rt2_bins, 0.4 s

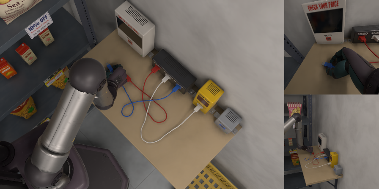R 457 282 14, 0 68 -73, 100 0 0, 13, tips 16 27 125, 15 67 126, 7 43 75, -10 40 67, -21 39 60. Camera 269 -247 1275, 18 27 -95, 83 -56 0

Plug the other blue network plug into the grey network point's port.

0 128 128 128 128 128 128 238 128 133 128 128 124 128 128 128 128 128 128 128 128 128 128
